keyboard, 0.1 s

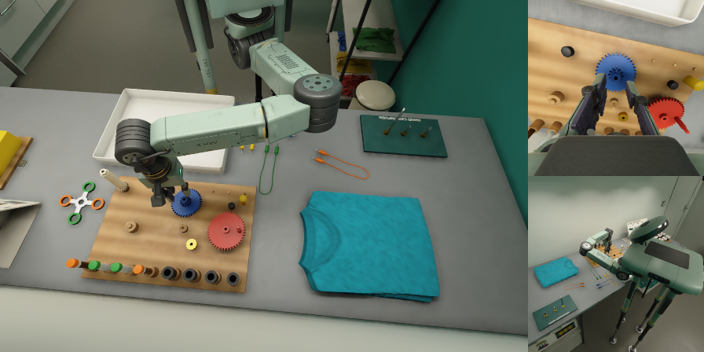R -238 628 256, 0 100 0, 100 0 10, 32. Base. Camera 720, 0 90 44, 100 0 0

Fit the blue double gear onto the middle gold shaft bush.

> f7
